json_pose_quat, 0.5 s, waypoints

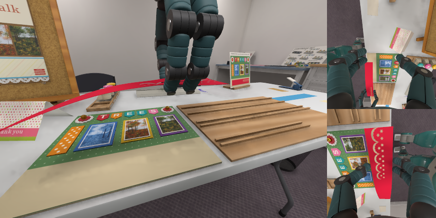R 331 -71 916, -1 0 -100, -100 0 1, 49, tips 0 -34 146, 12 33 147, -12 33 147. L 398 294 1045, 1 0 -100, 100 0 1, 67, tips 0 43 146, 12 -41 146, -12 -41 146. Base. Head -14 24. Camera 184 -23 936, 89 -23 -41, -25 -97 0
{"right": {"position": [0.331, -0.071, 0.916], "rotation": [0.003, 0.709, -0.705, -0.002], "gripper": 0.049, "thumb": [0.000, -0.034, 0.146], "index": [0.012, 0.033, 0.147], "middle": [-0.012, 0.033, 0.147]}, "left": {"position": [0.398, 0.294, 1.045], "rotation": [0.001, 0.708, 0.706, 0.003], "gripper": 0.067, "thumb": [0.000, 0.043, 0.146], "index": [0.012, -0.041, 0.146], "middle": [-0.012, -0.041, 0.146]}, "base": [0.000, 0.000, 0.000], "head": [-0.250, 0.419]}

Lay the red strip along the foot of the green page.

{"right": {"position": [0.332, -0.071, 0.914], "gripper": 0.048, "thumb": [0.000, -0.033, 0.146], "index": [0.012, 0.032, 0.147], "middle": [-0.012, 0.032, 0.147]}, "left": {"position": [0.399, 0.294, 1.045], "gripper": 0.068, "index": [0.012, -0.042, 0.146], "middle": [-0.012, -0.042, 0.146]}}
